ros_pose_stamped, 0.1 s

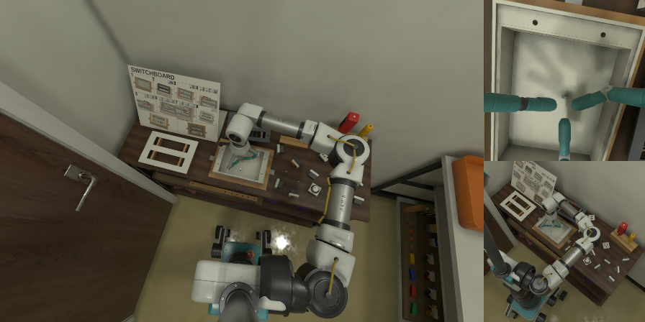R 517 43 35, 0 0 -100, 87 -49 0, 21, tips 0 -17 167, 14 8 167, -15 9 168. Base. Camera 163 1 953, 36 3 -93, 9 -100 0
pose: {position: {x: 0.5169, y: 0.0430, z: 0.0347}, orientation: {x: 0.863, y: 0.505, z: -0.001, w: 0.001}}
gripper: {position: 0.0211}
thumb: {thumb_x: 0.0000, thumb_y: -0.0172, thumb_z: 0.1671}
index: {index_x: 0.0144, index_y: 0.0081, index_z: 0.1673}
middle: {middle_x: -0.0147, middle_y: 0.0088, middle_z: 0.1675}
base: {forward: 0.0000, left: 0.0000, turn_left: 0.000}

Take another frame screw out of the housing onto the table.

pose: {position: {x: 0.5168, y: 0.0429, z: 0.0298}, orientation: {x: 0.871, y: 0.491, z: -0.001, w: 0.001}}
gripper: {position: 0.0212}
index: {index_x: 0.0136, index_y: 0.0079, index_z: 0.1672}
middle: {middle_x: -0.0143, middle_y: 0.0082, middle_z: 0.1674}
base: {forward: -0.0001, left: 0.0000, turn_left: 0.000}
